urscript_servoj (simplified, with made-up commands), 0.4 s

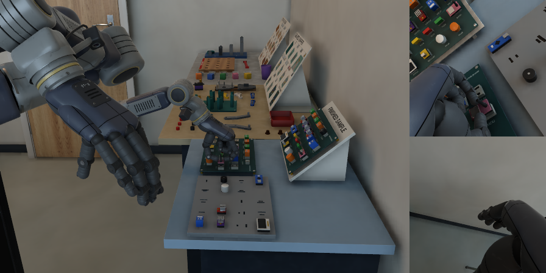R joints -46 100 52 126 -88 -97 -62, 370 -290 1099, 0 0 -100, 94 -34 0, 96, tips 15 -12 123, 21 106 124, 4 106 125, -13 107 122, -28 104 102. L joints 88 36 -80 107 39 -71 4, 461 327 828, 2 -6 -100, -100 1 -2, 5, tips 18 -32 107, 18 -60 108, 6 -45 63, -10 -42 56, -22 -42 51. Torso joints 541. Base. Camera 546 -759 1355, -11 92 -38, 99 11 -3
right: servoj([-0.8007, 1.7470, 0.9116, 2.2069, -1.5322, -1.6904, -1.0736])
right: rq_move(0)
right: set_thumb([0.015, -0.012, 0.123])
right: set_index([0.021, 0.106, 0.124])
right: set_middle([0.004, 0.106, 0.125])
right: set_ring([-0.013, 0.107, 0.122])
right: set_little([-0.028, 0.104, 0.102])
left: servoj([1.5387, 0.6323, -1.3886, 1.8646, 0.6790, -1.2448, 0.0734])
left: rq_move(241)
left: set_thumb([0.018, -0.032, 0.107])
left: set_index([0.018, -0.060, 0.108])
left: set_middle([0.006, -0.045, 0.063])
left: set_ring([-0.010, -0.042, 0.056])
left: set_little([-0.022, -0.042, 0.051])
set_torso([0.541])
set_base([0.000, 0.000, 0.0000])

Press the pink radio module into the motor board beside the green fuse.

right: servoj([-0.8013, 1.7456, 0.9129, 2.2050, -1.5311, -1.6895, -1.0708])
left: servoj([1.5559, 0.6130, -1.4018, 1.8476, 0.6800, -1.2224, 0.0485])
left: rq_move(255)
left: set_thumb([0.018, -0.038, 0.103])
left: set_index([0.019, -0.051, 0.103])
left: set_middle([0.006, -0.045, 0.064])
left: set_ring([-0.011, -0.042, 0.056])
left: set_little([-0.021, -0.041, 0.052])
set_base([0.000, 0.000, -0.0001])
